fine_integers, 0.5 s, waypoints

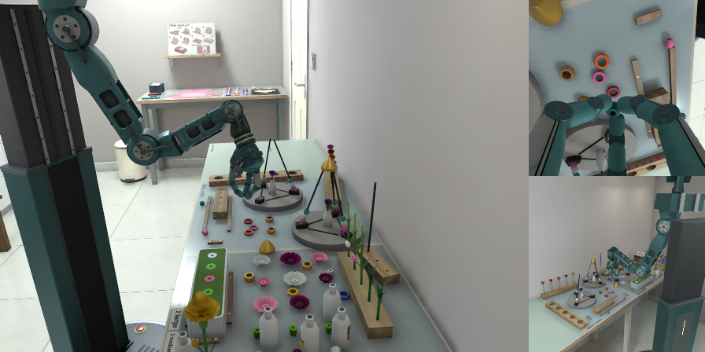R 429 203 133, -16 7 -98, -93 32 18, 10, tips 0 -15 153, 8 5 152, -14 8 153. Base. Camera 951 -783 620, -39 85 -36, 91 41 -3
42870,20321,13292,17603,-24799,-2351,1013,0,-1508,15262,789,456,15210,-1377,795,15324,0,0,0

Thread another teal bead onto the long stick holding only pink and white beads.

42848,30960,19289,15618,-25486,-3540,0,0,-510,14788,405,265,14994,-159,113,14727,-2,0,-3
